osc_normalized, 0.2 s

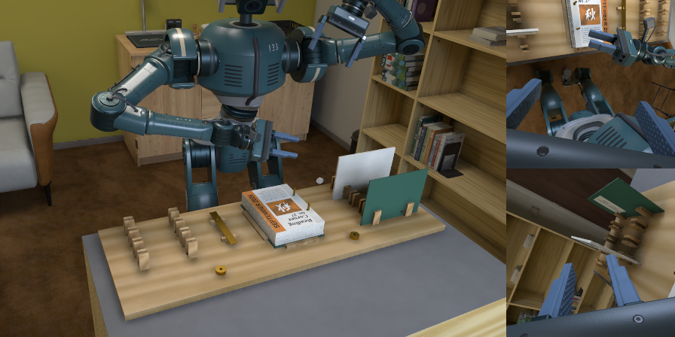R 367 48 1027, 23 95 -20, 61 -30 -73, 36. L 293 166 1268, 11 -41 -90, -21 -90 38, 110. Base. Camera 1456 -485 1609, -82 31 -48, 32 94 6

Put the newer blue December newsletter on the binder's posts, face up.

[0.030, 0.135, 0.049, -0.112, -0.161, 0.134, 0.34, 0.000, 0.000, 0.000, 0.000, 0.000, 0.000, -1.00, 0.000, 0.000, 0.000]
